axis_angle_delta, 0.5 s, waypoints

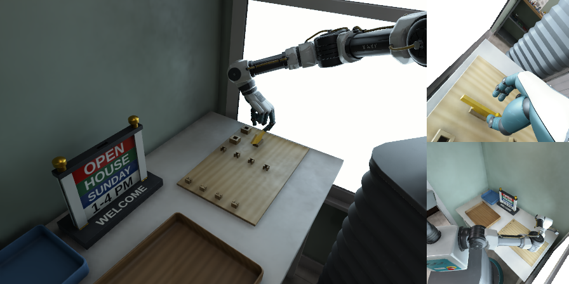R 143 -622 97, 0 0 -100, -64 77 0, 34, tips 15 22 124, 24 71 125, 6 71 126, -10 40 66, -22 39 60. Base. Camera 593 248 698, -24 -78 -58, -96 27 3

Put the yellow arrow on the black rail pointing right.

position: -0.1 0.0 -4.2; rotation: 0.19 -0.02 0.98 0.5; thumb: 0.0 0.0 0.0; index: 0.0 0.0 0.0; ring: 0.0 0.0 0.0; little: 0.0 0.0 -0.1
base: 0.0 0.0 0.0
